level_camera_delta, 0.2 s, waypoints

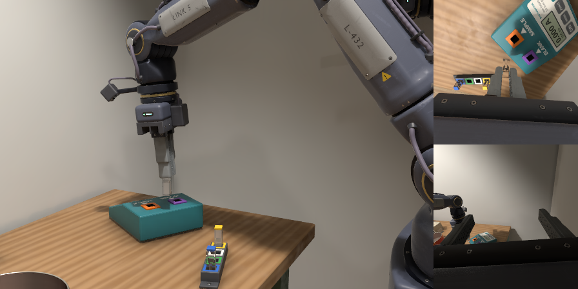R 274 -74 1066, -98 7 17, 18 5 98, 110. L -86 221 841, 10 99 -3, 24 0 97, 12. Camera 350, 0 20 98, 100 0 0

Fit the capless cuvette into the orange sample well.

R500500500500500500500 L490502511500519500489
